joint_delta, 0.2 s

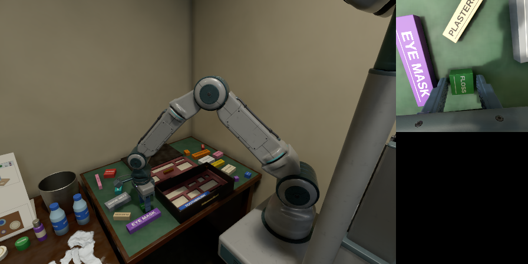R joints -28 42 12 99 -13 40 -42, 490 314 24, 0 0 -100, 100 -3 0, 43. Torso joints 448. Base. Camera -130 566 638, 69 -59 -41, -64 -77 2

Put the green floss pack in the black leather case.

R501500501500499500498500 B500500500
